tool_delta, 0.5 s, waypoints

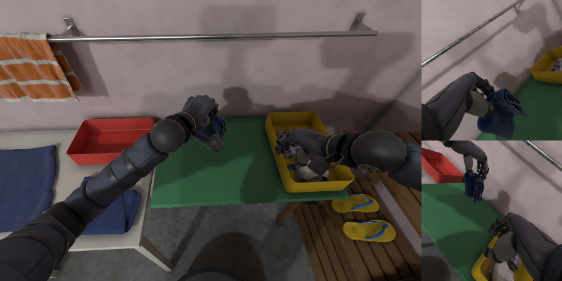R 210 445 309, -13 99 10, -38 -14 91, 33, tips 15 23 124, 21 71 125, 4 71 125, -12 72 122, -28 74 110. L 2 416 445, 23 84 50, -34 55 -77, 6, tips 14 -39 122, 21 -61 125, 4 -61 125, -13 -56 122, -27 -58 109. Base. Head 0 50. Camera 1417, 0 76 64, 100 0 0

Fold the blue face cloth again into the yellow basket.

R500500500500500500499t500500500i500500500m500500500r500501500l500500500 L484482501500485477494t502492497i499507498m500504498r500500500l500500500
